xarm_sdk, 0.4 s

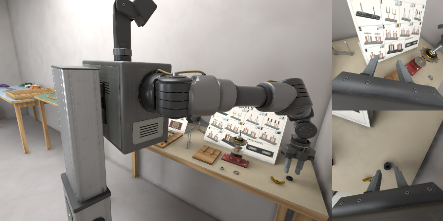R 634 -476 49, 0 0 -100, 63 -78 0, 35. L 574 -23 161, 76 -42 -49, -48 -88 0, 50. Base. Camera -235 -571 488, 64 72 -27, 76 -65 5
right.set_servo_cartesian([634.3, -475.8, 49.1, -180.0, 0.2, 38.8])
right.set_gripper_position(270)
left.set_servo_cartesian([574.0, -23.4, 160.7, 179.9, -60.5, -28.5])
left.set_gripper_position(385)
base.move(0.0, 0.0, 0.0)

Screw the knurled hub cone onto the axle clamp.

right.set_servo_cartesian([636.7, -475.0, 14.8, -180.0, 0.3, 38.8])
left.set_servo_cartesian([574.1, -23.6, 160.7, 180.0, -60.5, -28.6])
